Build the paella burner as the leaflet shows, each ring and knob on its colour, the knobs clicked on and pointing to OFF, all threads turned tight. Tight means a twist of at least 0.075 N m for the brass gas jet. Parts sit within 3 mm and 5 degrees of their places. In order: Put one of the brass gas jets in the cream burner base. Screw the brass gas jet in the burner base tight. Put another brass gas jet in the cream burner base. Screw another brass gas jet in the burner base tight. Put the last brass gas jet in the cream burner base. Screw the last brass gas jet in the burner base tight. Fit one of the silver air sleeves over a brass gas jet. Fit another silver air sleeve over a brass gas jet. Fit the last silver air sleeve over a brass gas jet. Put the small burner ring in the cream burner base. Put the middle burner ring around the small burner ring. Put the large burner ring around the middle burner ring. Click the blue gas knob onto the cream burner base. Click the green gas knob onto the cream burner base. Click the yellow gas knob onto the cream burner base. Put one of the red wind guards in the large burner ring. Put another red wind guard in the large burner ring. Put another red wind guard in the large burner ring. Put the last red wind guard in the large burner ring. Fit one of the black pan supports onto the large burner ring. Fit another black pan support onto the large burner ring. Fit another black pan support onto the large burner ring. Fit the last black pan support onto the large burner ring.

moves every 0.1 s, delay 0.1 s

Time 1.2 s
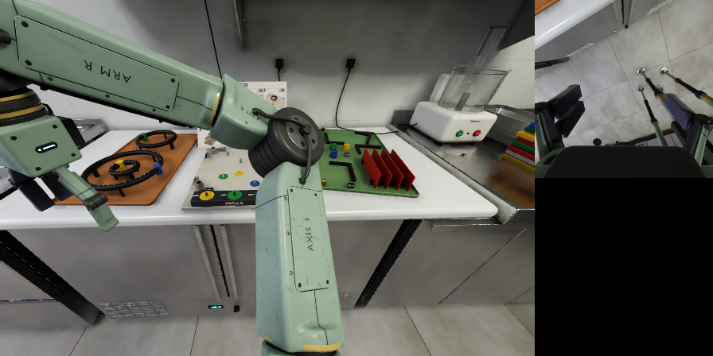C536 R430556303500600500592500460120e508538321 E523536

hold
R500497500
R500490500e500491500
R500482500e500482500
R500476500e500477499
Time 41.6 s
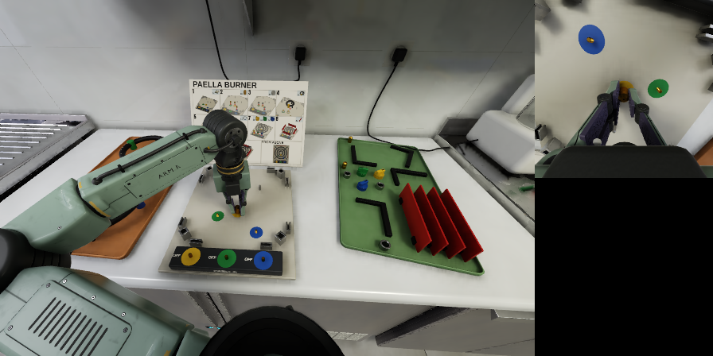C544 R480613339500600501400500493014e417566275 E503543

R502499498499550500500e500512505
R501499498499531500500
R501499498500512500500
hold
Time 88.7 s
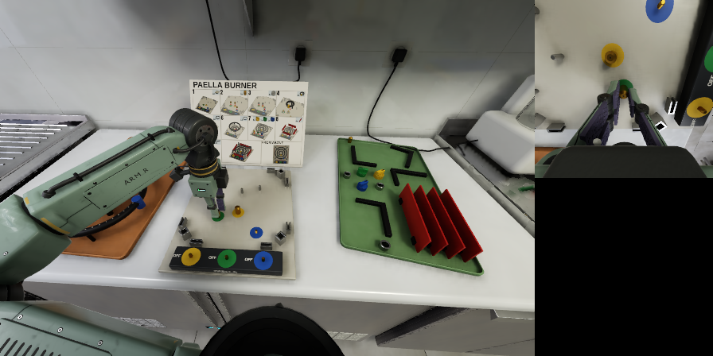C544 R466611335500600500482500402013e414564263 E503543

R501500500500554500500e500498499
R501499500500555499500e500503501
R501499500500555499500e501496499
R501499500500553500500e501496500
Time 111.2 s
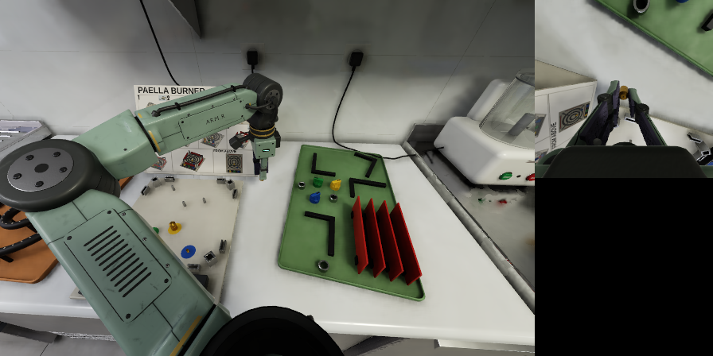C544 R498602364498600508524508403013e434548297 E503543

hold
hold
hold
hold
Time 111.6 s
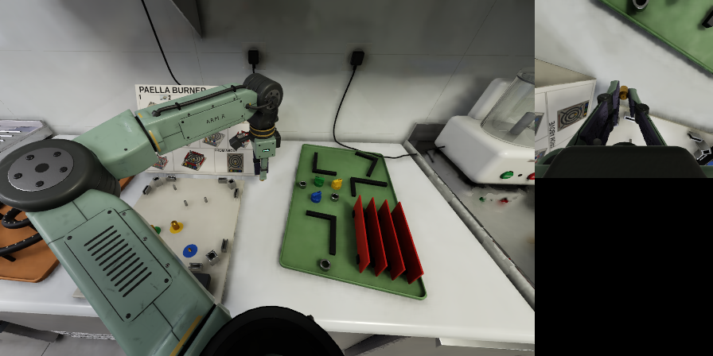C544 R498602364498600508524508403014e434548297 E503543

hold
R498500497500495500500
R495500494500489500500e495506497
R491500489500481500500e492510495
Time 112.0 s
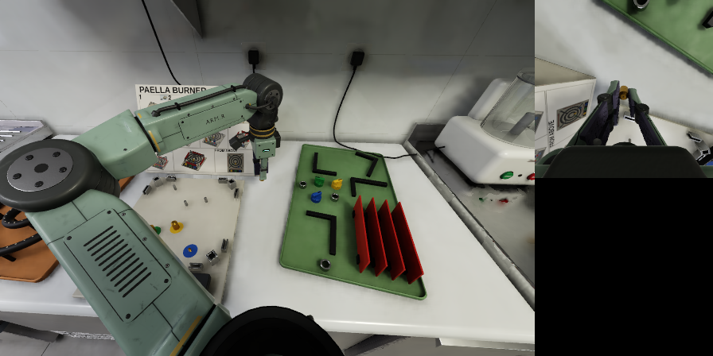C544 R498602364498600508527508404014e434548296 E503543

R488500484499472500500e491503489
R485499480499464499500e492492482
R483500477499459499500e491490478
R481500475499457499500e488501479
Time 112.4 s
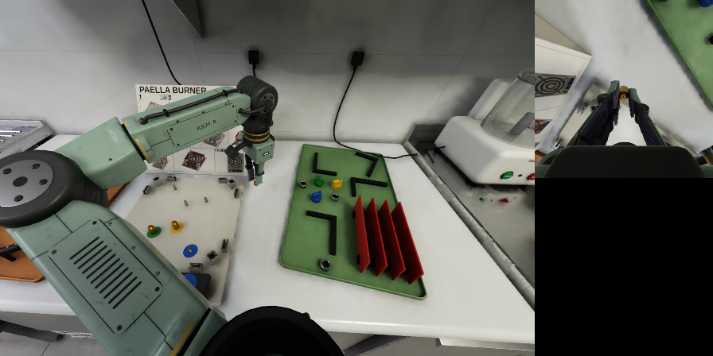C544 R493602357496600506561508421014e430549291 E503543

R481500475498457499500e488502479
R482500476498457499500e490494475
R482500476499457499500e492492473
R482500476500457499500e488504474
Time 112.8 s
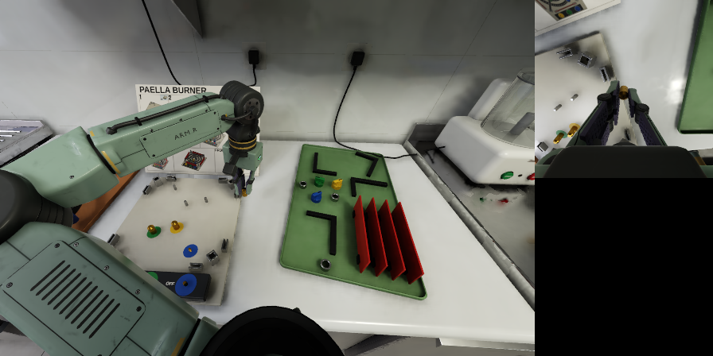C544 R485602347495600502597506475014e425548281 E503543

R481500476500456499500e489504473
R482500477499457499500e493495471
R483500476499457499500e492499470
R483500476500457499500e491506470
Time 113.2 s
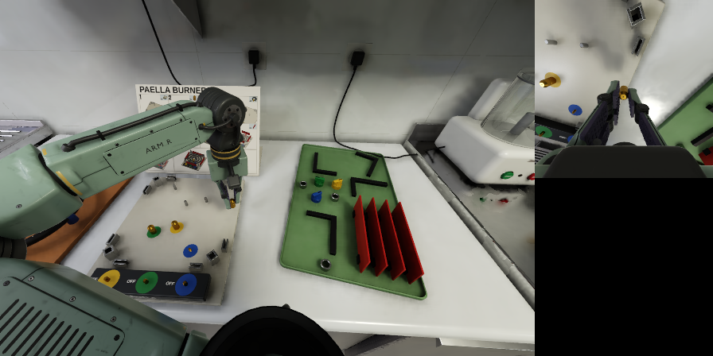C544 R477602336496600499592504538014e421547268 E503543

R482500476501457499500
R481500476500457500500
R482499477500457500500e496502466
R482500476501457500500e497506465
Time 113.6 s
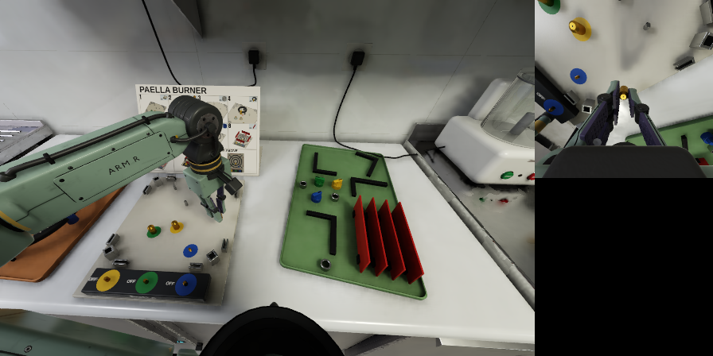C544 R469602326498600498552502586014e418547254 E503543

R482501477501458500500e501498462
R482501476500457500500e506491461
R483501476500457500500e502503464
R484501479501461500500e502507468
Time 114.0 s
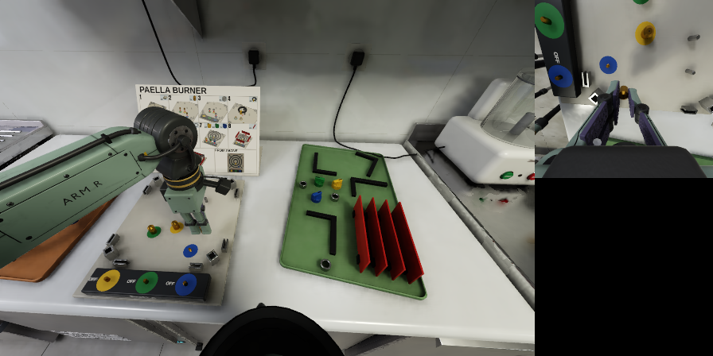C544 R461603316500600499490501599014e418547237 E503543

R486501482501467500500e506500471
R490501487500477500500
R494500492500486500500
R497500497499493500500
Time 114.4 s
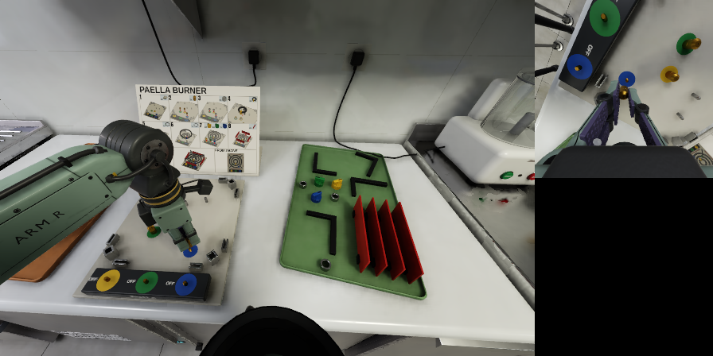C544 R455603308500600500444500583013e420548225 E503543

hold
R500500500
hold
hold
hold
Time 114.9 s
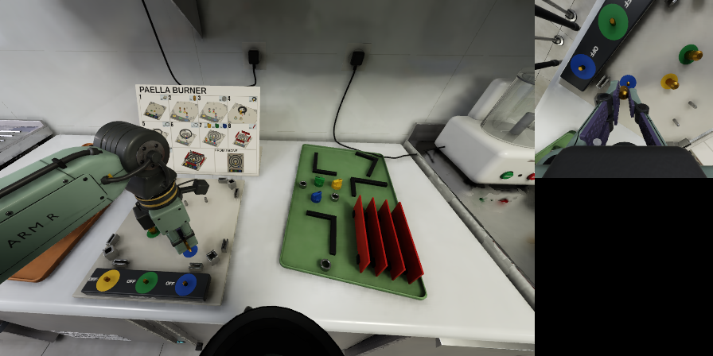C544 R454603307500600500439501579013e420547224 E503543

hold
R499503502
R497507504
R496511505
R497513504
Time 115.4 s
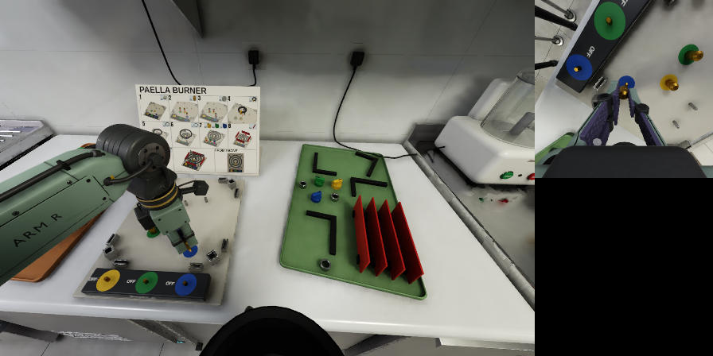C544 R453605308500600499439501580014e420548225 E503543

R498513502
R500510500
R501507500
R502504500
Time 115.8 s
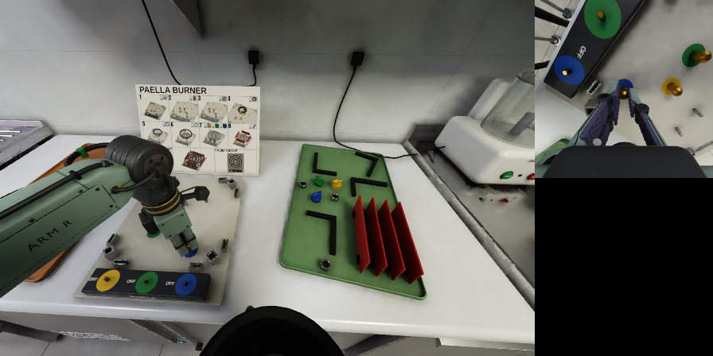C544 R453610309500600499439501580014e419550226 E503543

hold
hold
R501501500500522500500e496509500
R501501500500544500500
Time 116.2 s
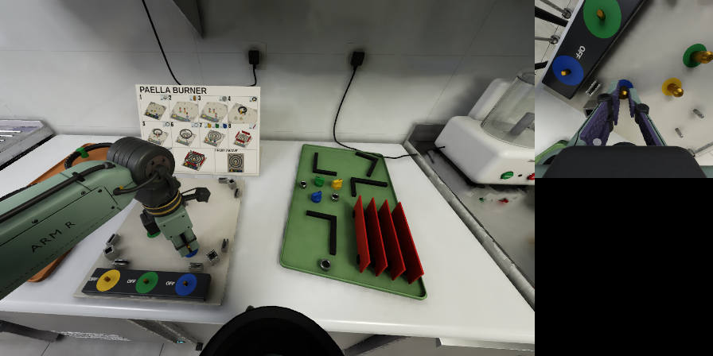C544 R453611309500600500442500582013e419550226 E503543

R502501500500552500500
R502501499500554500500e492525505
R501501499500554499500
R501501499500555499500e494524504
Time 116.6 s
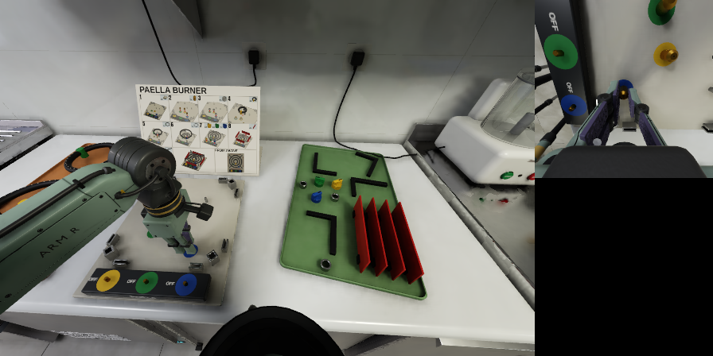C544 R453611309499600500514500599013e415559228 E503543

R501501499500555499500e499506500
R501501499500555500500e500502500
R501501499500554500500e500502500
R501501499499554500500e500500502
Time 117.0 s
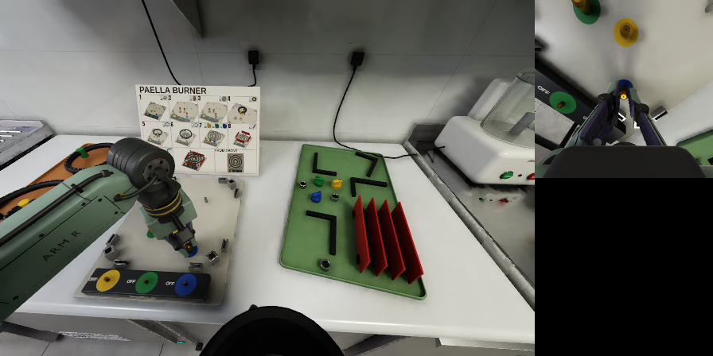C544 R453611309500600501581500559013e414564229 E503543

R501501499499555500500e499503502
R501501499499553500500e500499500
R501501499500553500500e501499500
R500501499500553500500e501498498
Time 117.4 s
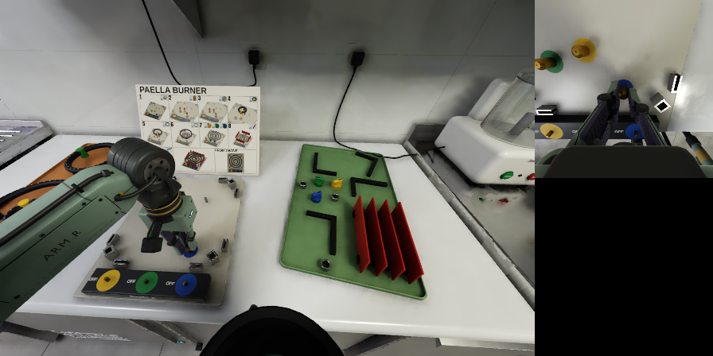C544 R453611309500600500599500484013e414565229 E503543

R500501500500555500500e499505501
R500501500500554500500e501498501
R500501500500555500500e500501501
R501501500500554500500e500500500
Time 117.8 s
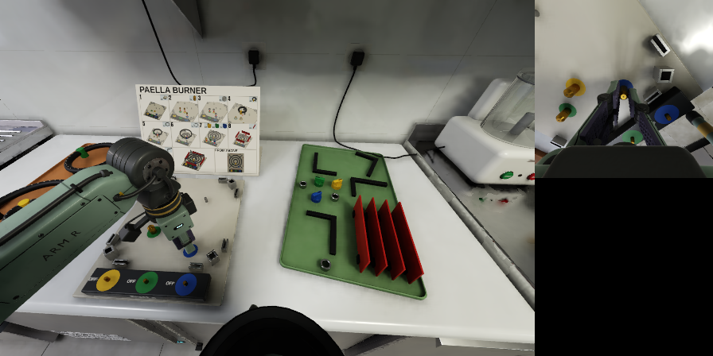C544 R453611309500600500558500419013e414565229 E503543

R500501500500554500500e500501501
R501501500500554500500e501496500
R501501500500553500500e500499500
R501501500500553500500e499504502
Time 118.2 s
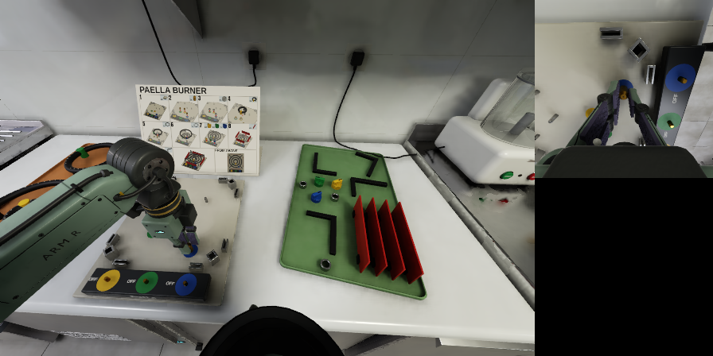C544 R453611309500600500482500402013e414564229 E503543

R501501500500554500500e500500501
R501501500500554500500e499505502
R501501500500554500500e500500499
R501501500500553500500e500501501
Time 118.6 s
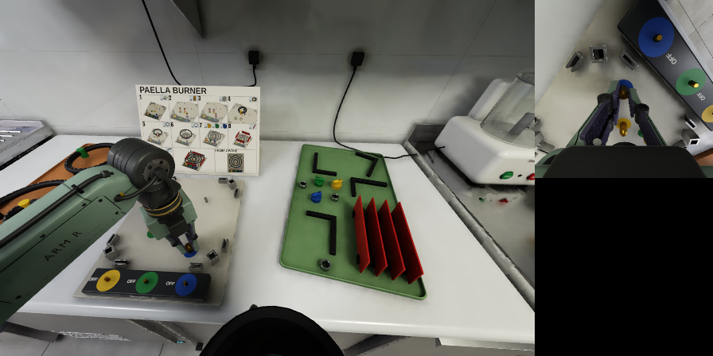C544 R453611309500600500418500443013e414565229 E503543

R501501500500554500500e498510504
R501500500500549500500
R501500500500532499500
hold
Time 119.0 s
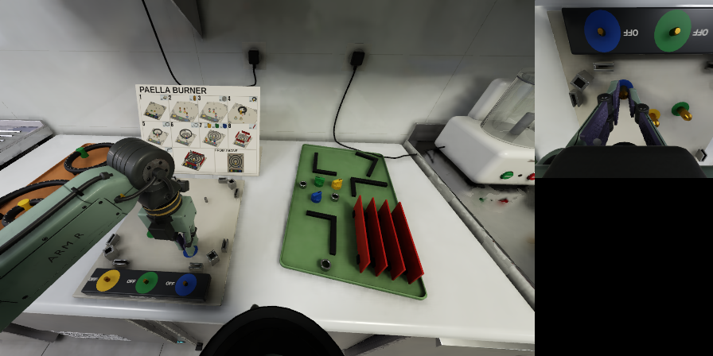C544 R453611309500600500401500513013e413569230 E503543

R502500500500502500500
hold
R501501500499500499510
hold
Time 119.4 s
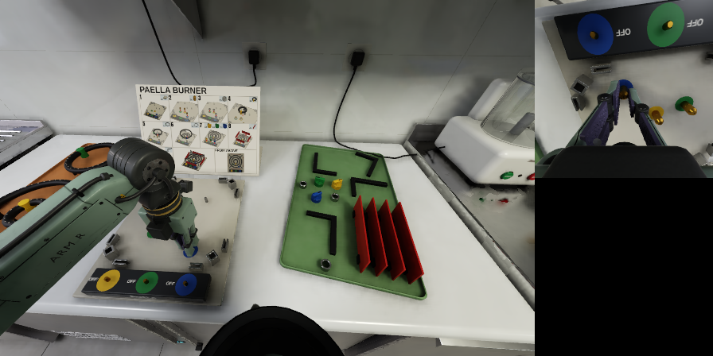C544 R453611309500600500402500518014e413571231 E503543

R501500500500500500500
hold
R500500500500496500500e501495499
R500500500500478500500e502489496
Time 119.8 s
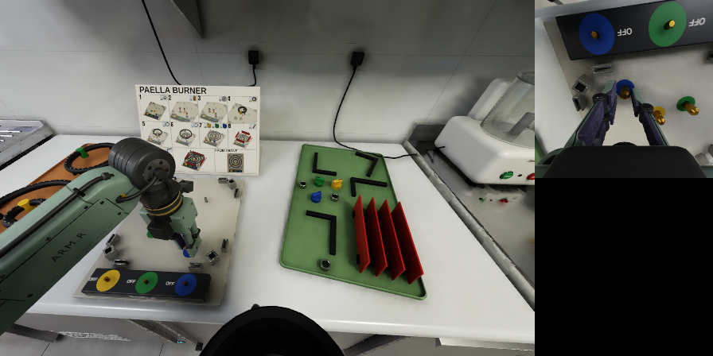C544 R453611309500600500402500517024e413571231 E503543

R500500500500458500500e504481494
R500500500500448500500
R500499500500447500500e506477494
R500500500500447500500
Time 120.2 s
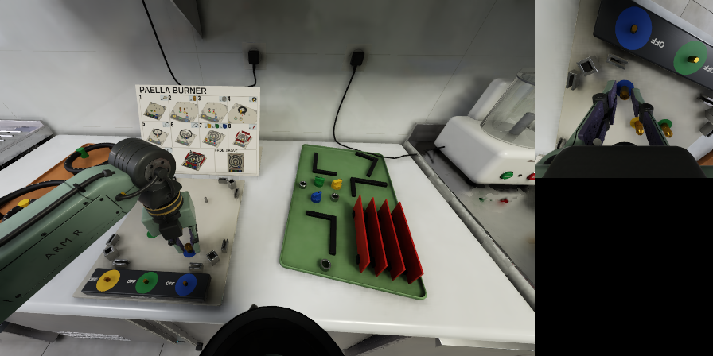C544 R453611309500600500409500458024e414565229 E503543

R500500500500446500500e507476492
R500500500501447500500
R499500500500447500500e510474494
R500500500500447500500e506484496
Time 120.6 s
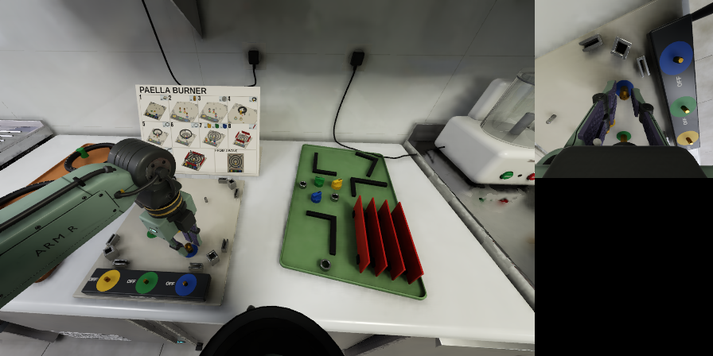C544 R453611309500600500467500406024e417555227 E503543

R500499500500447500500e502495498
R500500500501447500500e498506499
R500500500500447500500
R500500500500447500500e499502500
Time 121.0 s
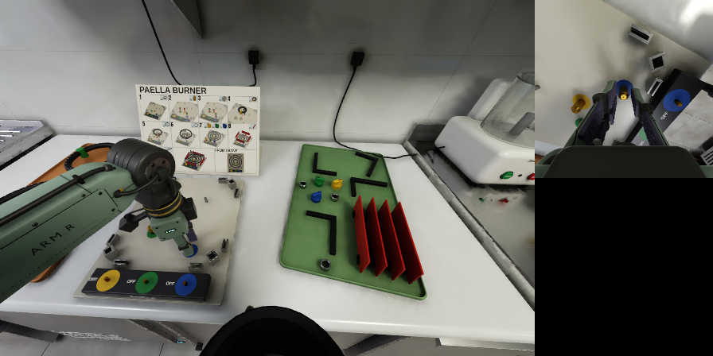C544 R453611309500600500543500410024e418551226 E503543

R500500500500446500500
R500500500500447500500e499502500
R500500500500448500500
R500500500500446500500e499502500
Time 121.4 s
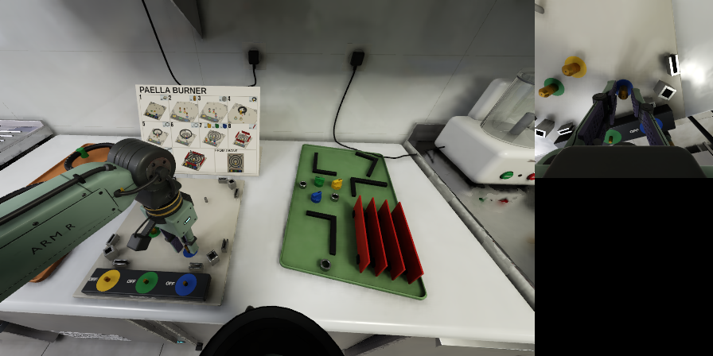C544 R453611309500600500595500468024e419550226 E503543

R500500500500447500500e499502500
R500500500500446500500e498505501
R500500500500447500500e500499500
R500500500500446500500e500500501
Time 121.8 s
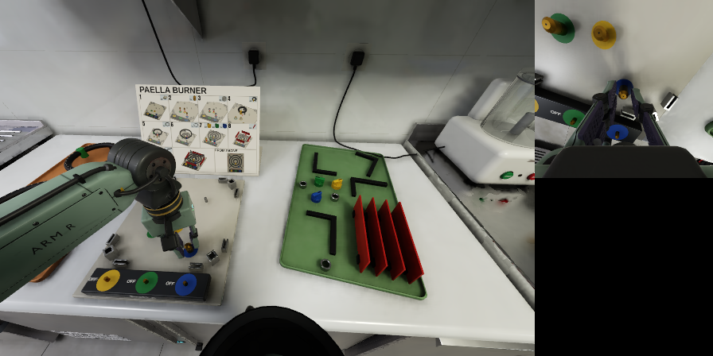C544 R453611309500600500590500545024e418551226 E503543

R500500500500447500500e501498499
R500500500500447500500e500501500
R500500500500446500500e500499499
R500500500500446500500e499501500
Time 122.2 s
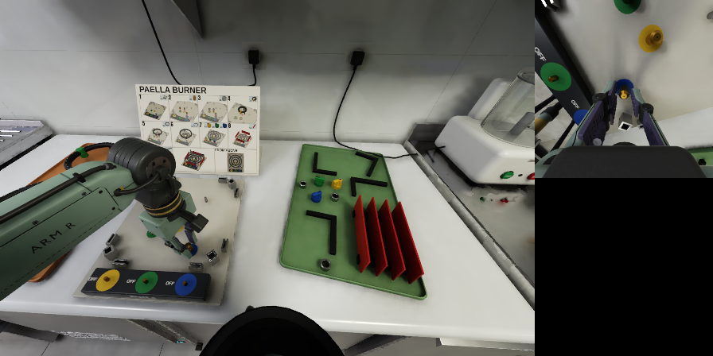C544 R453611309500600500532500595024e419550226 E503543

R500500500500446500500e501497499
R500500500500448500500e500500500
R500500500500451500500
R500500500500469500500
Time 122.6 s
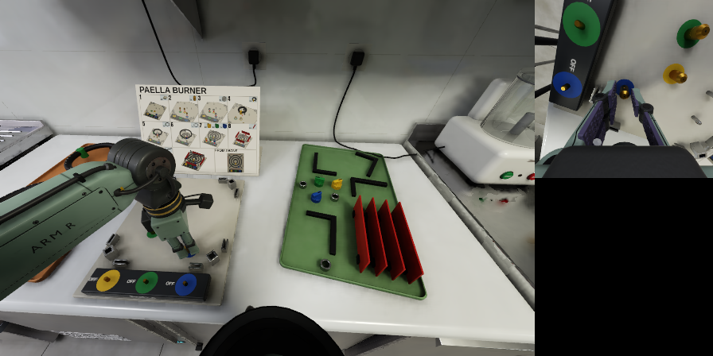C544 R453611309500600500455500589024e419550226 E503543

hold
R500500500500498500500
R500500500501500500476
hold
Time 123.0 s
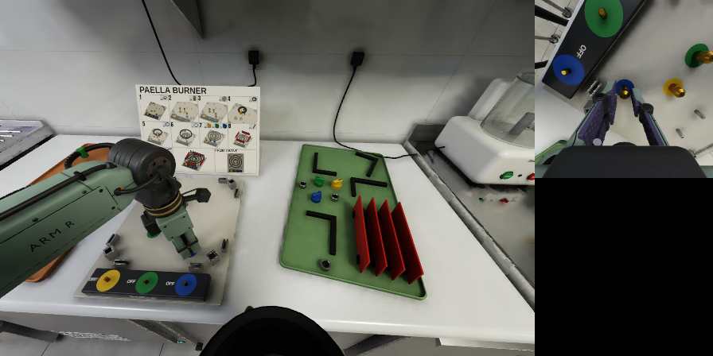C544 R453611309500600500439500579024e420548225 E503543

hold
hold
hold
hold
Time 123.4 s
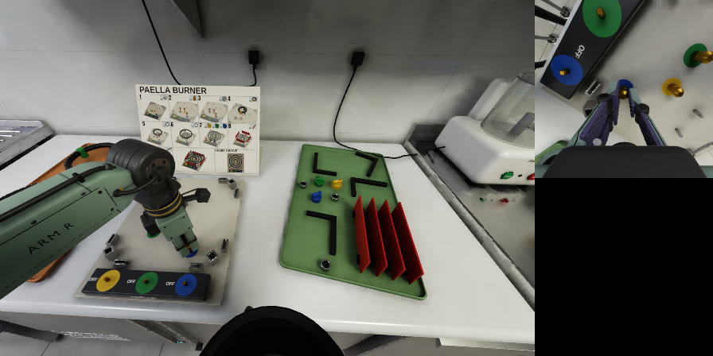C544 R453611309500600501439499579014e420548225 E503543

hold
R501500499499500500500
hold
hold
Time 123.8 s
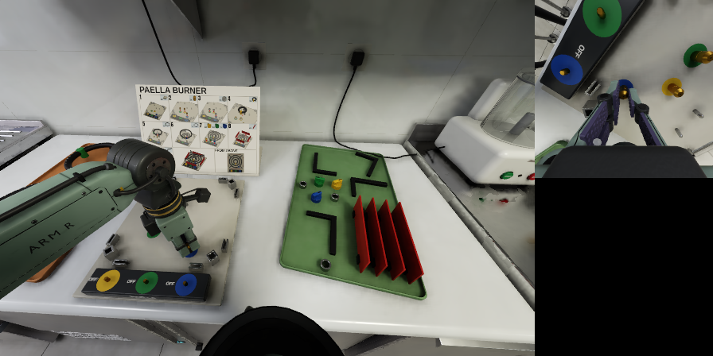C544 R453611309500600500439499579014e420548225 E503543

R501500499499522500500
R501500499499544500500
R501500499499554500500e490525505
R501500499499555500500
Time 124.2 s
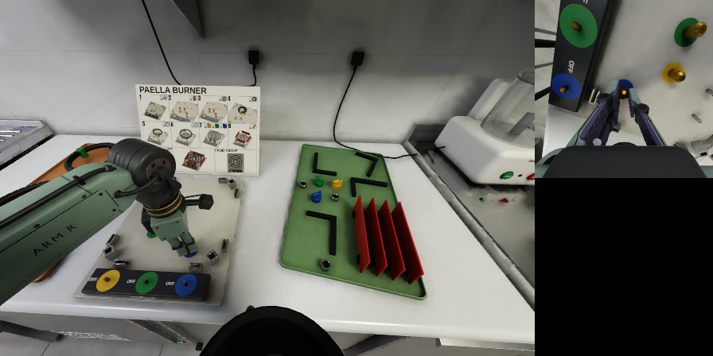C544 R453611309499600500475500597014e418553226 E503543

R501500499499554500500
R501500499499554500500e493523506
R500500499499553500500e496514504
R500500499499554500500e499503501
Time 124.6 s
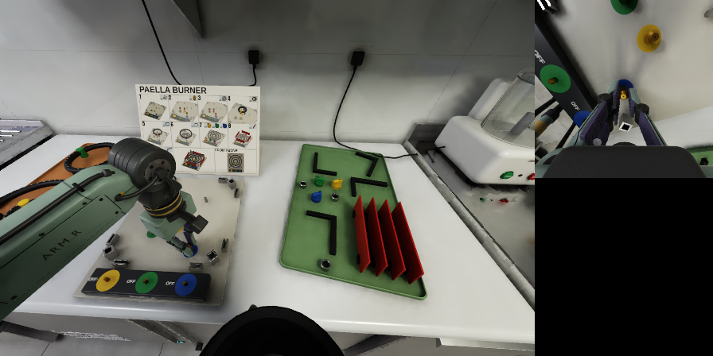C544 R453611309499600500551500586014e414563228 E503543

R500500500500554500500e499505502
R500500500500554500500e500500499
R500500500499553500500e499501501
R500500500500553500500e501499502
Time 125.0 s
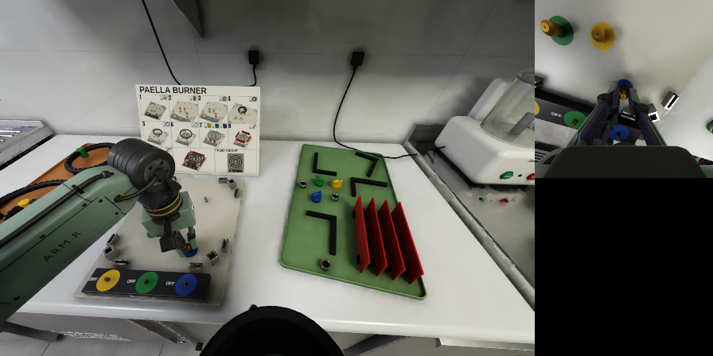C544 R453611309500600500597500523014e414565229 E503543

R500500500500553500500e500500500
R501500500500553500500e501496499
R501500500500554500500e500499499
R501499500500552500500e499503501
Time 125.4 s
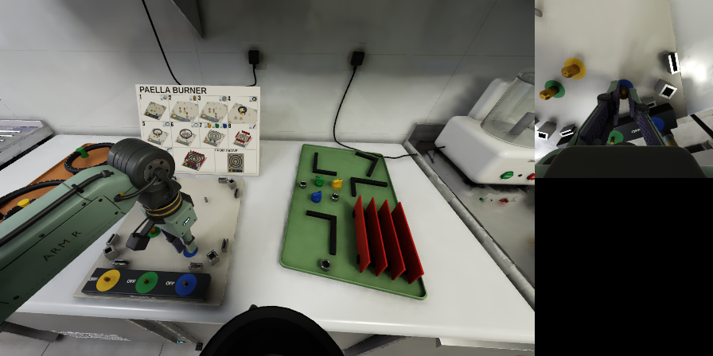C544 R453611309500600500584500446014e414564229 E503543

R501499500500552500500e500499501
R501499500500554500500e499504502
R501499500500554500500e500499499
R501499500500554500500e500500501
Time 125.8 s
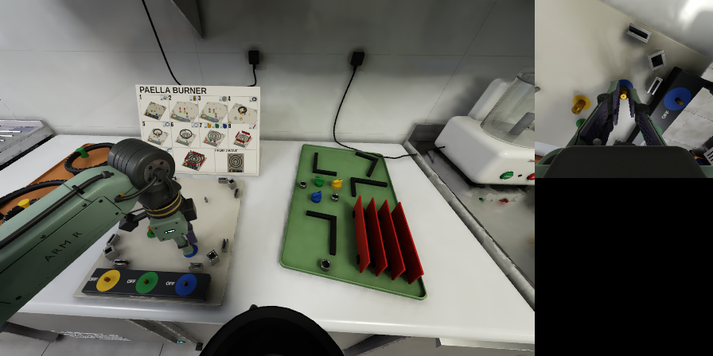C544 R453611309500600500522500402014e414565229 E503543

R501499500500553500500e501495499
R501499500500553499500e501499502
R501499500500554499500e501498500
R502499500500553500500e500500501
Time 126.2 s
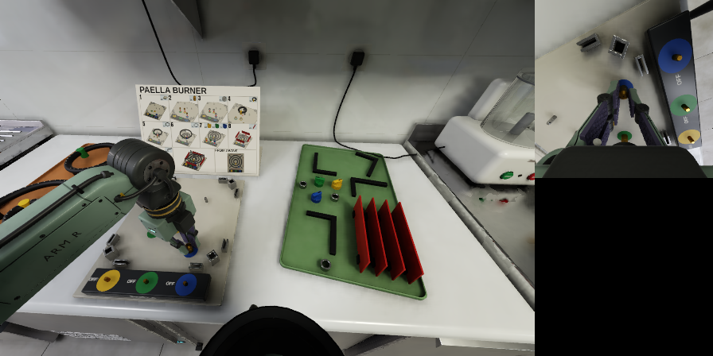C544 R453611309500600500446500416014e414565229 E503543

R502499500500553500500e499503502
R502499500500554499500e500500501
R501499500499553499500e498505502
R501499500499550500500e496513504
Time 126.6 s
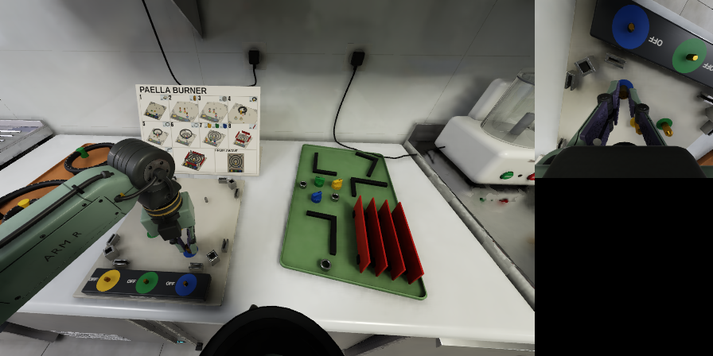C544 R453611309500600500402500479014e414565229 E503543

R502499500500531500500
hold
hold
R501499499500500499500
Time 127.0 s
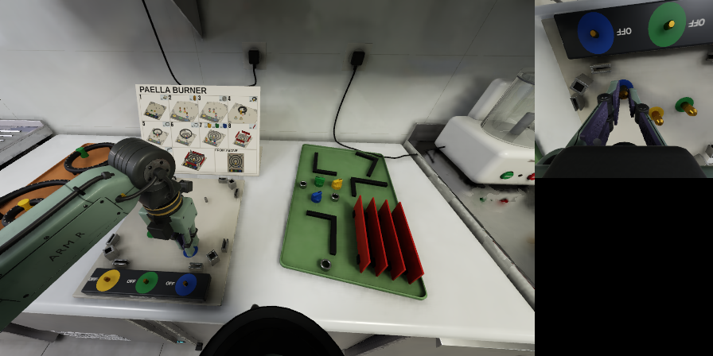C544 R453611309500600500401500517014e413569230 E503543

hold
hold
R502499499500500500510
hold
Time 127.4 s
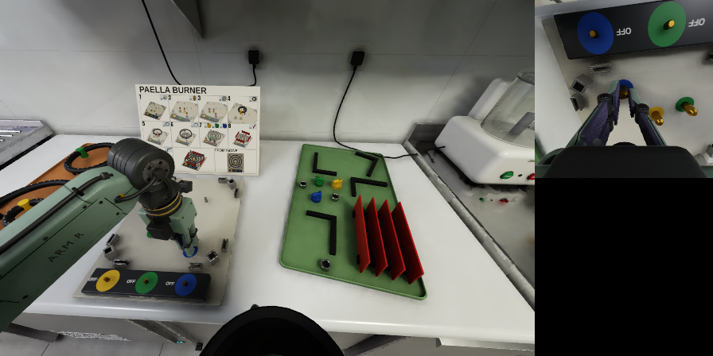C544 R453611309500600500401500517014e413569230 E503543

hold
R500500500
R500500501499496499500
R500500500500477500500e502490497
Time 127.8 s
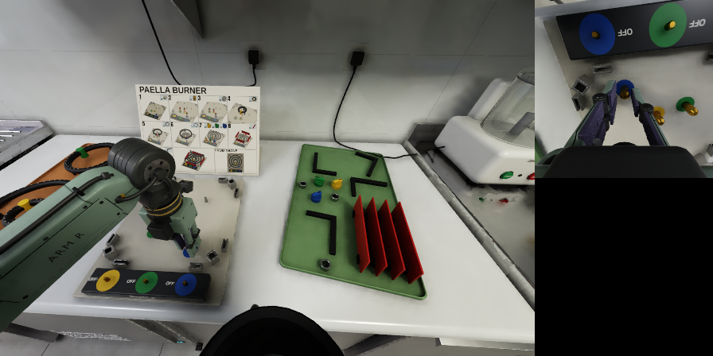C544 R453611309500600500401500517024e413569230 E503543

R500500500500458500500e504481493
R500500499500448500500
R499500500500447500500e506478493
R500500500500447500500e508474493
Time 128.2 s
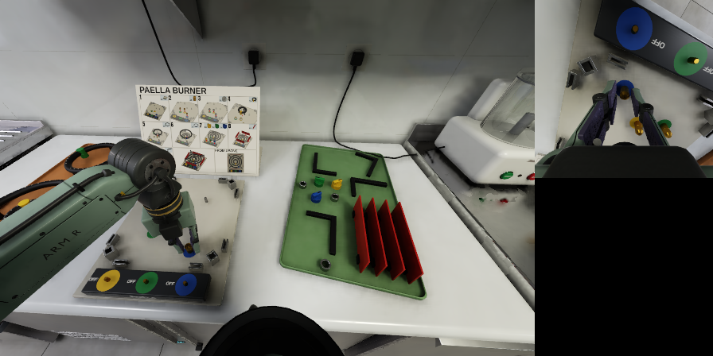C544 R453611309500600500410500457024e414563229 E503543

R500499500500446500500
R500499500500447500500e509476494
R500500500500446500500e505486496
R500500500501448500500e502496497
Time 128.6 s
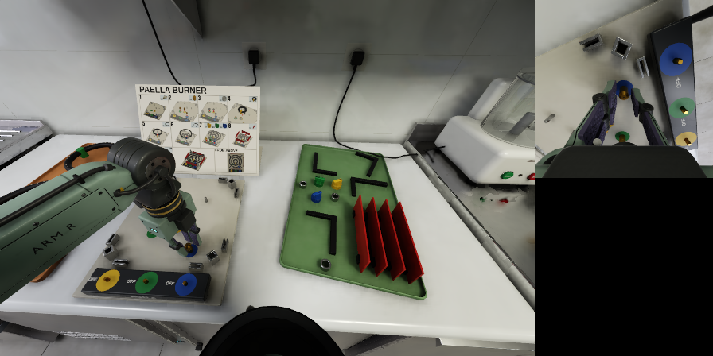C544 R453611309500600500467500406024e418552226 E503543

R500500500501446500500e500501498
R500500500500446500500e501498500
R500500500500446500500e500500500
R500500500500447500500e501498500
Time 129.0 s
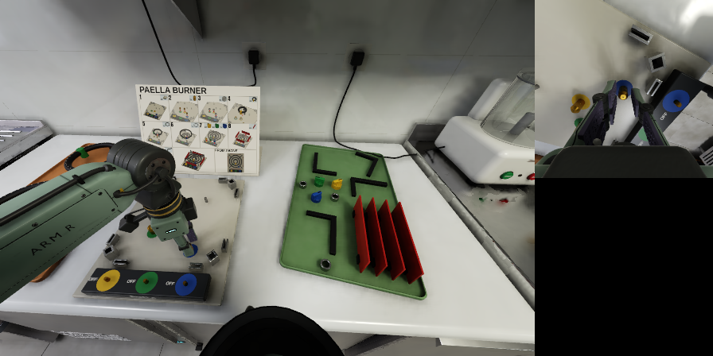C544 R453611309500600500545500411024e418551225 E503543

R500500500500447500500e500500500
R500500500500447500500e501498500
R500500501500447500500e499500500
R500500500500447500500e500498500
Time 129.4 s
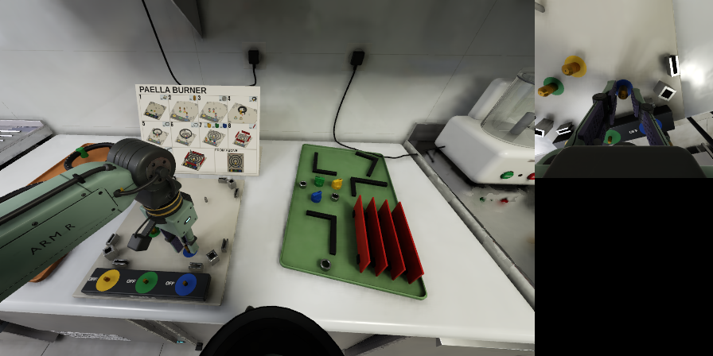C544 R453611309500600500595500469024e419550225 E503543

R500500500500447500500e498504501
R500500500500446500500
R500500500500447500500e499502499
R500500500500447500500
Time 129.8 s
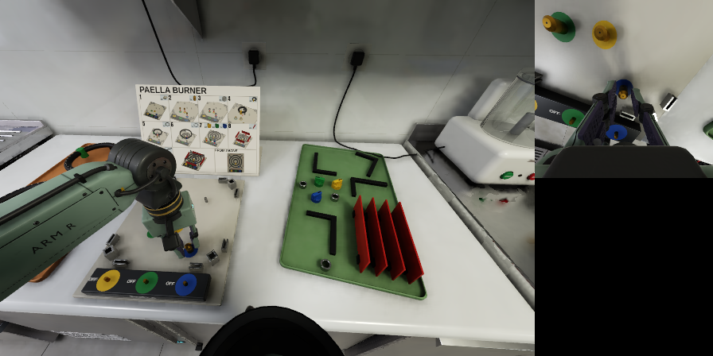C544 R453611309499600500589500545024e419550226 E503543

R500500500500446500500e499502500
R500500500500446500500e499502500
R500500500500447500500e498505500
R500500500500447500500e500499499
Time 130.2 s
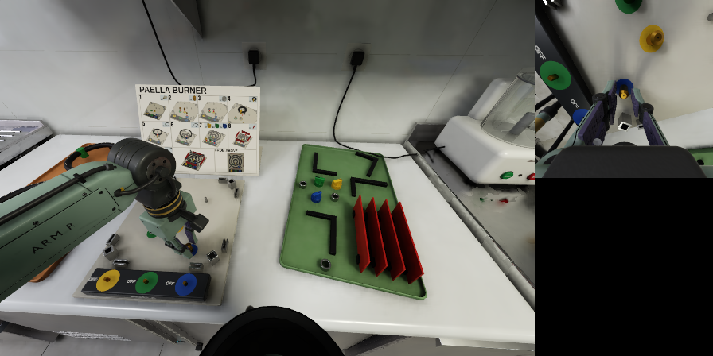C544 R453611309500600500530500595024e419550226 E503543

R500500500500446500500e499501500
R500500500500447500500
R500500500500450500500
R500500500500468500500
